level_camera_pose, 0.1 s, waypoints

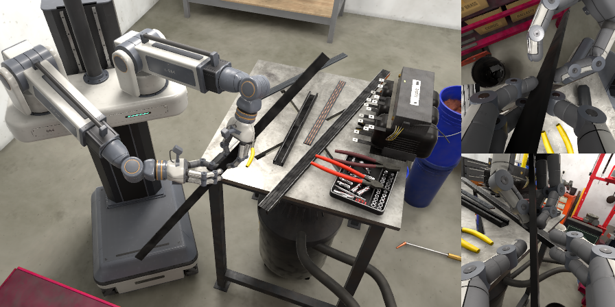R -57 916 792, 99 11 7, 10 -30 -95, 25, tips 0 -22 146, 12 21 147, -12 21 147. L -17 897 811, -29 92 -27, -69 0 72, 0, tips 0 5 144, 12 -8 146, -12 3 143. Camera 1010, -1 73 69, 100 2 0
R486729448599511507510470405025t500500500i500500500m500500500 L496724453471592473431500572000t500500500i500500500m500500500

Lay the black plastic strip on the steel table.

R486729448599511507510470405015t500506500i500495500m500495500 Lt500492496i500517491m500508495
